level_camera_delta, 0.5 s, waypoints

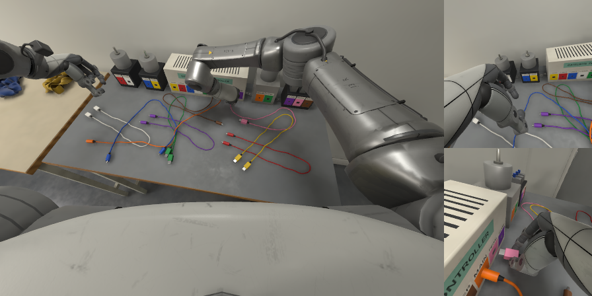R 43 521 538, 10 90 41, 98 -1 -22, 5, tips 16 34 134, 21 62 135, 7 49 68, -11 46 60. L -394 343 409, 33 94 9, 26 0 -96, 13, tips 16 -30 122, 18 -72 123, 7 -47 80, -11 -43 71. Base. Head 0 62. Camera 1391, 0 88 47, 100 0 0

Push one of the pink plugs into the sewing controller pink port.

R500503502500500500495t504510497i498490496m500500500r500500500 L500501500500500500501t500500499i500500500m500500500r500500500 B500500500
